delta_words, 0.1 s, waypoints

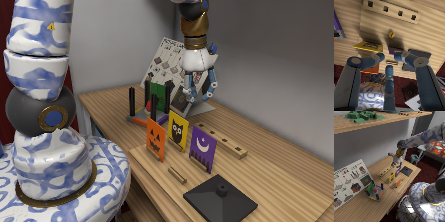R 104 277 630, 15 99 5, 35 0 -94, 24, tips 0 -20 146, 17 10 147, -18 10 147. Base. Camera 496, 2 46 89, 100 -5 0

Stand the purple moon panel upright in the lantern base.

R right 9 down 8 near 19 tipnear 2 cw 5 tipleft 3 close 2t500500500i500500500m500500500 B500500501
